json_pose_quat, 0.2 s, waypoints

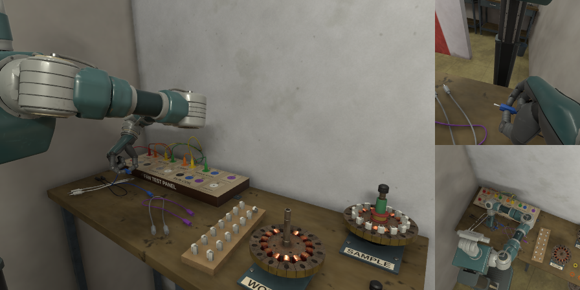R 343 -15 103, -14 -43 -89, -95 30 1, 2, tips 18 34 106, 18 57 108, 7 44 64, -10 43 57, -22 41 52. Base. Camera -244 -690 439, 84 47 -28, 48 -88 -3
{"arm": {"position": [0.343, -0.015, 0.103], "rotation": [0.189, 0.575, -0.785, 0.134], "gripper": 0.002, "thumb": [0.018, 0.034, 0.106], "index": [0.018, 0.057, 0.108], "middle": [0.007, 0.044, 0.064], "ring": [-0.010, 0.043, 0.057], "little": [-0.022, 0.041, 0.052]}, "base": [0.000, 0.000, 0.000]}

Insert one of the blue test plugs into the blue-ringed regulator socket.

{"arm": {"position": [0.348, -0.006, 0.146], "rotation": [0.138, 0.596, -0.787, 0.082], "gripper": 0.001, "thumb": [0.018, 0.039, 0.104], "index": [0.019, 0.051, 0.105], "middle": [0.007, 0.045, 0.063], "ring": [-0.010, 0.043, 0.056], "little": [-0.022, 0.042, 0.051]}}
